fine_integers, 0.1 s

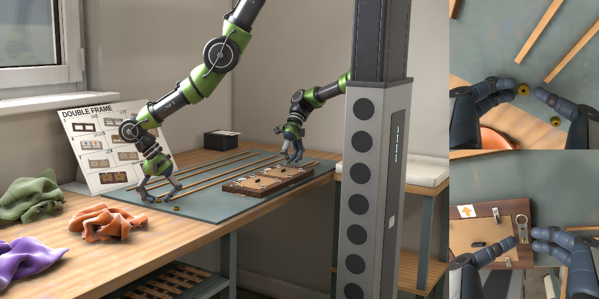R 262 -170 43, 0 7 -100, -1 -100 -7, 21, tips 0 -20 129, 12 18 130, -12 19 130. L 402 404 10, -1 0 -100, -87 -50 1, 26, tips 0 22 129, 12 -21 131, -12 -20 131. Base. Camera -673 1575 508, 57 -80 -21, -82 -58 0
26185,-16977,4289,-30743,93,49,2106,0,-1957,12929,1152,1847,13031,-1152,1870,13041,40160,40351,1017,27173,-15688,-86,2571,0,2196,12940,1151,-2121,13084,-1151,-2048,13096,0,0,0

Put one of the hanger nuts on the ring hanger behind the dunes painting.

26176,-16985,4289,-30739,93,49,2160,0,-2013,12914,1152,1859,13023,-1151,1849,13036,40140,40345,739,27186,-15695,-73,2583,0,2168,12934,1152,-2131,13076,-1152,-2057,13088,-20,17,2
